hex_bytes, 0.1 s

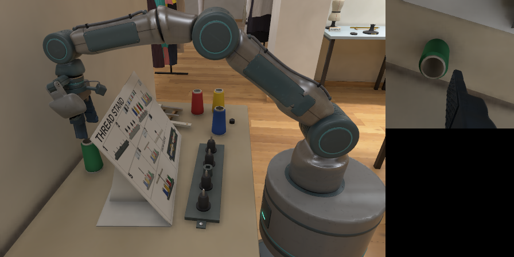R -331 410 669, -3 100 -6, -5 -6 -100, 72. Base. Camera 558, -1 51 86, 100 2 0

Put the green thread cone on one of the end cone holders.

804807862800800800327800800800
